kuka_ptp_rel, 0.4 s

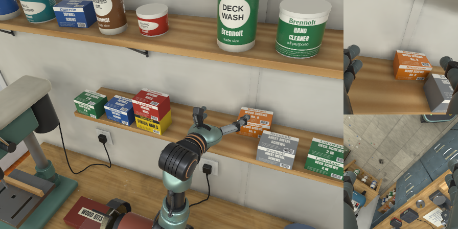R joints 12 142 77 -41 113 81, 324 -497 34, 0 0 -100, 0 100 0, 126, tips 0 -75 146, 12 74 147, -12 74 147. L joints 78 37 99 1 -98 109, 562 558 128, 80 59 -15, 61 -77 20, 114, tips 0 66 146, 12 -65 147, -12 -65 147. Torso joints 703. Camera 239 -33 685, 22 75 -63, 94 -34 -8

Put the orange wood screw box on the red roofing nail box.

R: PTP_REL {A1 0.24, A2 0.01, A3 0.17, A4 0.00, A5 0.06, A6 0.10}
L: PTP_REL {A1 3.38, A2 -15.33, A3 -11.46, A4 -22.31, A5 0.28, A6 -6.93}
